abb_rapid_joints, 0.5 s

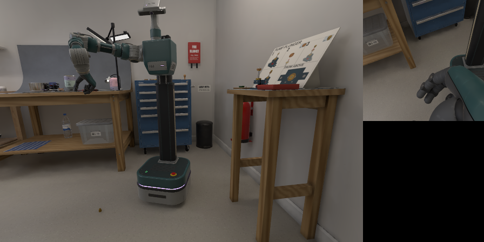R joints 103 47 -123 97 -76 108 78, 421 -328 877, 1 -68 -74, -94 25 -24, 35, tips 16 21 125, 23 72 125, 6 72 125, -10 40 66, -21 39 59. Torso joints 622. Base. Camera 1221 445 884, -95 -23 -20, -23 97 -2
MoveAbsJ [102.6,47.4,-122.5,96.7,-76.4,108.5,78.4], vmax, fine, tool0;
g_MoveTo 35.4;
Set_thumb [15.5,21.5,124.8];
Set_index [23.4,72.0,125.4];
Set_middle [5.8,71.7,125.0];
Set_ring [-10.0,40.1,66.2];
Set_little [-21.2,39.4,59.5];
Set_torso [622.4];
Set_base [0.0,0.0,0.0];

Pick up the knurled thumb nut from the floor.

MoveAbsJ [103.1,47.5,-122.6,97.0,-76.1,108.8,78.4], vmax, fine, tool0;
g_MoveTo 35.0;
Set_thumb [15.6,21.8,124.8];
Set_index [23.9,71.9,125.4];
Set_middle [5.8,71.8,125.0];
Set_ring [-10.1,40.2,66.4];
Set_little [-20.8,39.0,59.2];
Set_torso [565.8];
